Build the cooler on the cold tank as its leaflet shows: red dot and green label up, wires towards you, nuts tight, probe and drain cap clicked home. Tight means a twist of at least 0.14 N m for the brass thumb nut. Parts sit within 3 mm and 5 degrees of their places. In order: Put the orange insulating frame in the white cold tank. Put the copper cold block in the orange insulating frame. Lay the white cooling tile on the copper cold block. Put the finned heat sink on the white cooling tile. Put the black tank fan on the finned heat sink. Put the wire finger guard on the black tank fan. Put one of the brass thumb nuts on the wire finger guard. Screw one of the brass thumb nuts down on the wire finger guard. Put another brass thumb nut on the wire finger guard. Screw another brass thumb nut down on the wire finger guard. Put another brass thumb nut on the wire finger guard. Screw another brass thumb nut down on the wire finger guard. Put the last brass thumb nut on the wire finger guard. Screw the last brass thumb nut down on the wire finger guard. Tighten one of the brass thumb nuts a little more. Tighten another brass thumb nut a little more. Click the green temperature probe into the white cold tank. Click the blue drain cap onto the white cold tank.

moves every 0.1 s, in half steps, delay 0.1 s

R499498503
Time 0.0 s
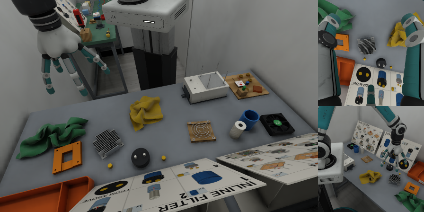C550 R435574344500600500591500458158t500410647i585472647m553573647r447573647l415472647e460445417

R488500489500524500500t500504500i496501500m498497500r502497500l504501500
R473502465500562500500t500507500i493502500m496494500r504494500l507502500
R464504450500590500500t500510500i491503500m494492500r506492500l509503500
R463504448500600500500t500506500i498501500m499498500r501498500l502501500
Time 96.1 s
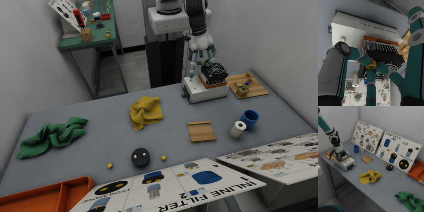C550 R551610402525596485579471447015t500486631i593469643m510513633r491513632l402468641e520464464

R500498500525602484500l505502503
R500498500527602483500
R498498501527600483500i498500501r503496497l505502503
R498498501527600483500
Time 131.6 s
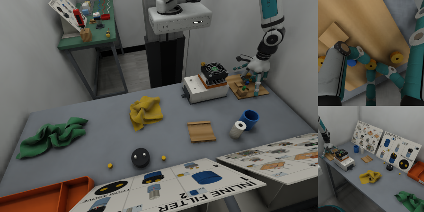C550 R623645409500600500599500515015t500484633i610464632m509513633r491513633l387463629e573500444

Ri498501501m500500498l506502505
Rt500503499i495502504m498498499r502499499
Rl504502504
Ri496501503l504502504
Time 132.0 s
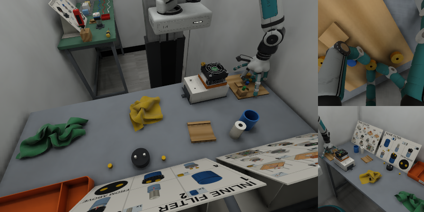C550 R623645409500600500599500515016t500485632i607465634m510514632r491513632l393465634e573500444

Ri496501503r501498499l505502504
R498494501i496501503l503501502
R497470502l501500500
R493440500500502500500m499498498l502500501
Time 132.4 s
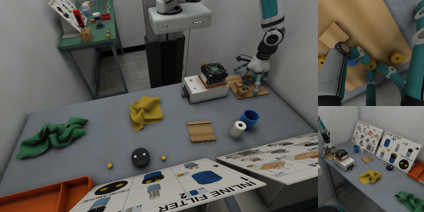C550 R623644409500600500599500515016t500485633i603467637m509514633r490513632l397467637e572498444

R481412493500506500500
R465400486502512499500
R447402476502516499500
R430414468502518499500
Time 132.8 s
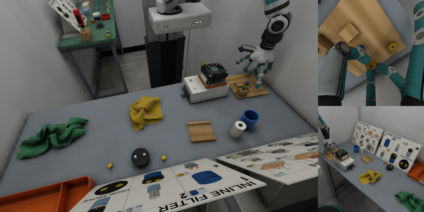C550 R618626407501600500600499509016t500485633i602467638m509513632r490513632l398466638e561485448

R418428459500520500500
R410440458501520502500
R404450456503520501500
R402458453503520501500
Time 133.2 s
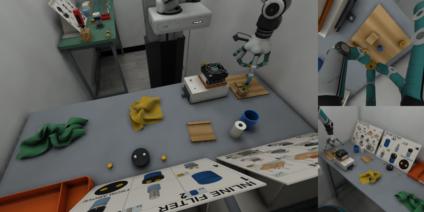C550 R600612399501600501600499494016t500485633i602467638m509513632r490513632l398467638e547476450

R399464452501518502500
R404472456500516500500
R425492467500512500500
R451510479501508502500
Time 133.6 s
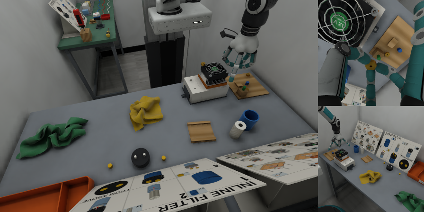C550 R580605389502600502598498481016t500485633i602467638m509513632r490513632l398467638e537473449

R475512490
R491504496
hold
hold
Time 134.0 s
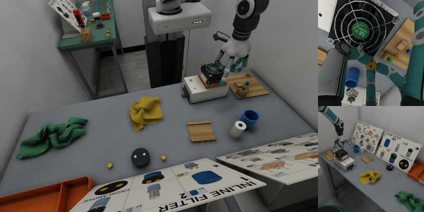C550 R576607387502600502598499479016t500485633i602467638m509513632r490513632l398467638e537473448

R499502503497500502500
R499506503494500501500
R499506503t500503498m499499499r502499499
R498500501498500501500
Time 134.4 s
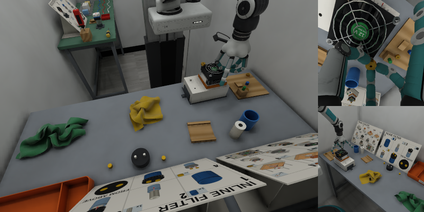C550 R576608387501600500598499479016t500485633i602467638m510514632r490513632l398467638e537473448

hold
hold
R497504502499500498500
R496510500500500496500
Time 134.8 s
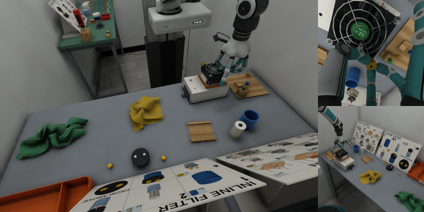C550 R576609387500600499598500479016t500485632i602467638m510514633r491513633l398467638e537473448

hold
hold
hold
R499500503500540500500m498497499r502498499
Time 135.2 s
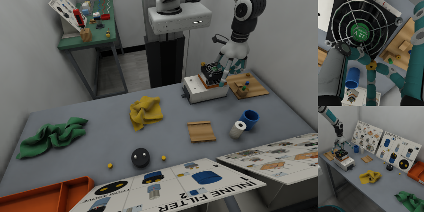C550 R576610387502600500598498479016t500485632i602467638m510514632r491513632l398467638e537474447

R499500503500582500500t500505497i498501501m497496497r503496497l502501502
R499500503499596503500t500506495i494502503m495495496r504495496l506502504
R498500501501592509500i493502504l506502504
R498498501504588514500t500506496l505502503
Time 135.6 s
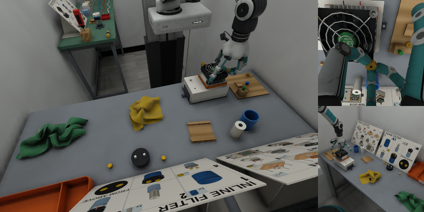C550 R576610387498600500567501426014t500486631i597469641m509513632r491513632l402468641e538474447

R498498501505590516500i496501503l505502503
R498498501502592518500i495502503l505502502
R498498501500592519500
R498498501497592521500i496501502l504501502
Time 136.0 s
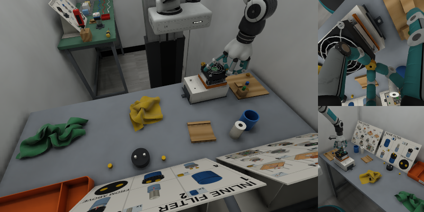C550 R576610387487599507506507400014t500485632i591470644m509513631r491513632l408470644e542477444

R498498501495594522500
R498498501492596524500
R498498501488598526500
R498498501483598522500
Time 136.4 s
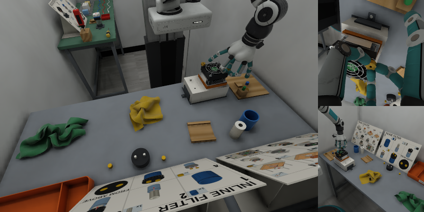C550 R575610387477596514440497420014t500486632i589471645m509513631r491513633l410471645e546481440

R498498501478600518500
R496498500475600516500m496496498r504494495
R496498500473600517500
R497498502473600517500
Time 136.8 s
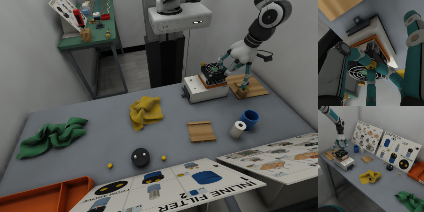C550 R575610387475596515404478483014t500486631i589471645m509513633r491513633l410471645e546482440

R497498502474602514500
R497498502474600514500m495495495
R497498502480576513500
R497498502488546507500
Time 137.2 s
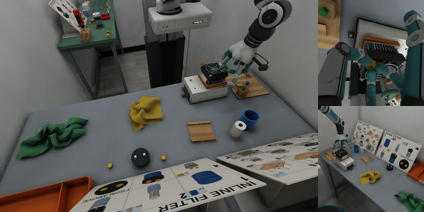C550 R575610387475596515419471551014t500487630i589471645m509513633r491513633l410471645e546482440

R497498502495520503500t500504498r504493494
R497498502498506501500
hold
hold
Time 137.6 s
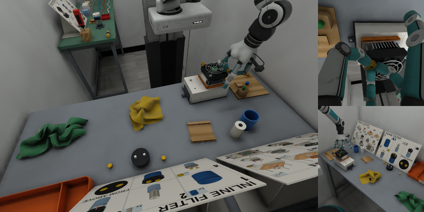C550 R575610387475596515424471559014t500486630i589471645m509513633r491513633l410471645e546482440

Rt500502500m496497497r503496497
R497498502502492499500t500501500m499499500r501499500
R497498502510458494500t500499500m501500500r500501500
R497498502520420487500m501501500
R497498502526402486500t500499500m501501499r500501499
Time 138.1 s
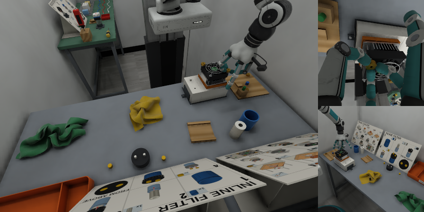C550 R575610387475596515409472531017t500485631i589471645m510514634r490514634l410471645e546482440

R497498502526400486500t500499500r499501499
R497500502525400484500t500497500m502502500r498502500
R497500502527400483500r499502499
R497498502527400483500r499501500
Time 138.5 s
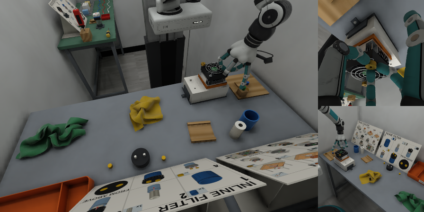C550 R575610387475596515411484457022t500482631i589471645m511516634r488516633l410471645e546482440

R498498501525398484500i508498496l492498496
R498498501525398484500t500499501i513496492m500500499l487496492
R498498501525400484500i513496492l483494488
R498498501525400484500i513496491
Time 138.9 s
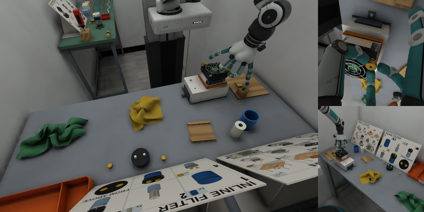C550 R575610387475596515464505407023t500481631i600467639m512516633r488516633l399467638e546482440

R498498501526400486500t500499501i510497492l491497493
R498498501526400486500i509497493l495499496
R498498501527400483500l496499497
R497498502527400483500l497499497
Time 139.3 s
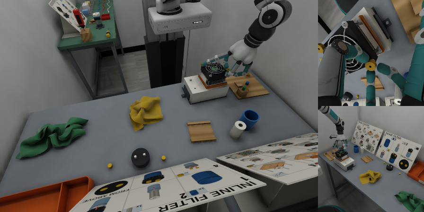C550 R575610387475596515537524410024t500480632i612464630m512516633r488516633l390464631e546482440

R497498502525398484500i501500499l497499498
R498498501525398484500
R498498501525400484500
R497498502526400486500i502499498
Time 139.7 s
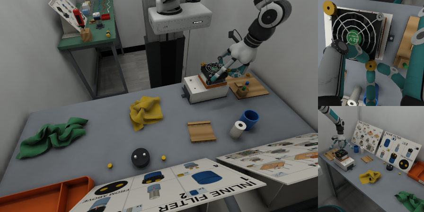C550 R575610387476596515589528465024t500480632i611464631m512516633r488516633l387463629e546482440

R497498502526400486500
R498498501525400484500i502499498
R498498501525400484500
R497498502525400484500
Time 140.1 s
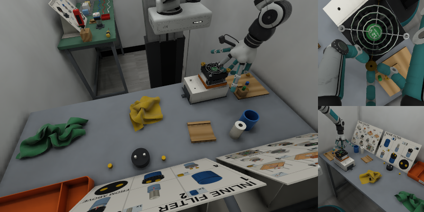C550 R575610387475596515590517540024t500480632i613463629m512516633r488516633l387463629e546482440

R497498502525400484500
R498498501525398484500
R498498501525398484500
R498498501525400484500
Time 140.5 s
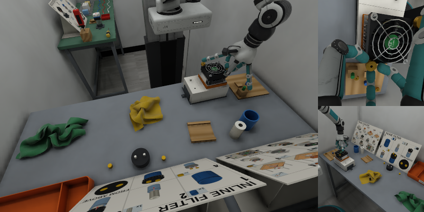C550 R575610387475596515539496592024t500480632i613463629m512516633r488516633l387463629e546482440

R497498502525400484500
R497498502526400486500
R497498502525408487500t500502501m499498500r502498500
R498498501515446490500t500505501m497496500r504496500
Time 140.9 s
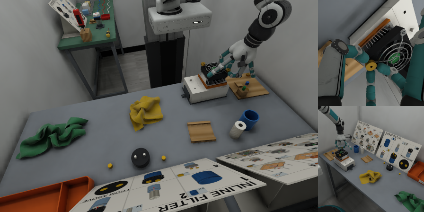C550 R575610387475596515468477592023t500481633i613463629m512516633r488516633l387463629e547482440

Rt500505500m497496500
Rt500503499r502498499
Rt500502498i499501501m499498498r501499498l501500501
Rt500504496i496501503m498497496r502497496l504501503
Rt500505495i493502506m497496495r503496496l507502506
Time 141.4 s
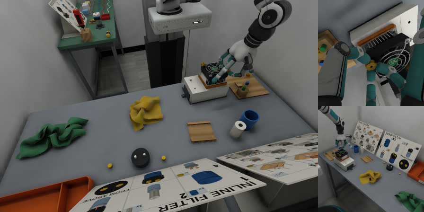C550 R575610387475596516461476589016t500484633i611464631m510513633r491513632l389464630e546482439

R498496501497508502500i494502505
R498496501488544507500t500505497i494502505m496495497r503495497l506502505
R498496501479580511500i494502505l506502505
R498496501474598514500i494502504l506502505
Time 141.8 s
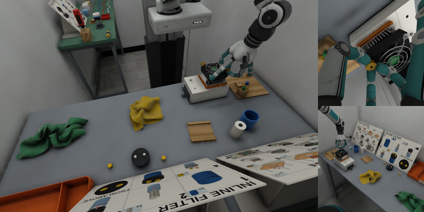C550 R575610387475596515491482598015t500485632i604466637m510513632r491512632l396466637e546482440

R498496501473602517500t500506496i494502504m496495496l506502504
R498498501475602516500i494502504l504501502
R498498501474600514500i493502504l502501501
R498498501474600514500m495496496r502497498l504501502
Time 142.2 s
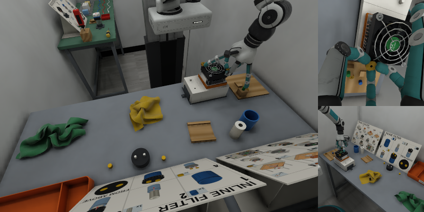C550 R575610387476596515561503579014t500484633i597468642m510512632r492512631l402468641e546482440

R498498501475600516500l506502503
R496498500475602516500t500507494i496502502
R496498500473602517500m496497497l505502502
R497498502473600517500i496501502r502498500l504502502
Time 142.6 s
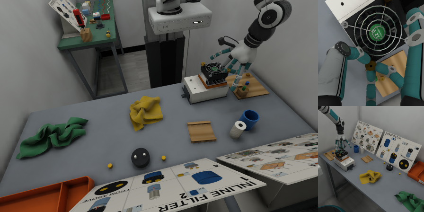C550 R575610387476596515596522514014t500484633i591470644m510511631r492512631l408470643e546482440

R497498502475600516500
R497498502475600516500
R497498502475600516500m496498499r502497499
R497498502475602516500
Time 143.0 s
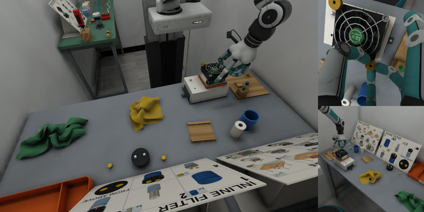C550 R575610387475596515576529442014t500484633i589471645m509511630r491512632l410471645e546482440

R497500502475602516500
R497500502473600517500
R497500502473600517500
R497500502474600514500t500507494m497498500r503496497
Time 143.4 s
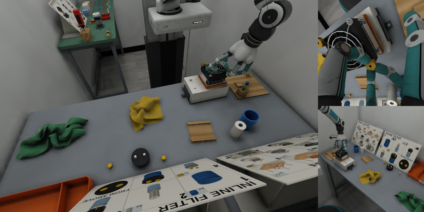C550 R575610387475596515512519403014t500485632i589471645m509512630r491513633l411471645e547482440

R497500502474600514500
R497498502475602516500
R498498501475602516500
R498500501474600514500
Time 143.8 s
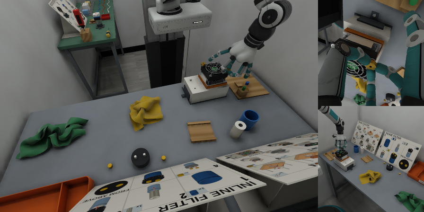C550 R575610387475596516441498419014t500486631i589471645m509512631r491513633l411471645e546482439

R497498502474600514500t500506496r503494495
R496498500475600516500
R496500500475602516500
R496500500473602517500
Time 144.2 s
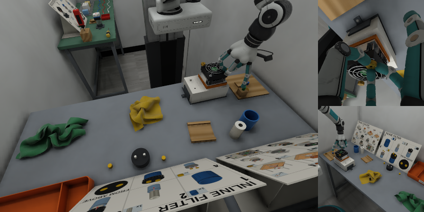C550 R576610387476596516404479482015t500486631i589471645m510513633r490513634l411471645e546482440

R496500500473600517500t500505497m496496496r504493494
R497500502473600517500
R497498502475588513500t500503499m497497497r503496496
R497498502485550507500t500501500m499499499r501499499
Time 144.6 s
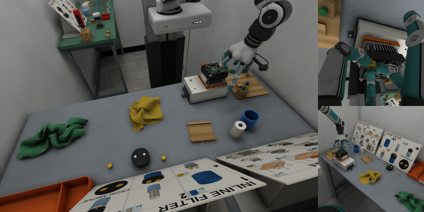C550 R575610387475596515420471552014t500486630i589471645m510513633r490513633l411471645e546482440

R497498502500504500500t500499500m500501500r500501500
R497500502515452493500t500499500m500501500r499501500
R497500502523416488500t500499500m500501500
R497498502525400484500t500499500m501501500r500501500
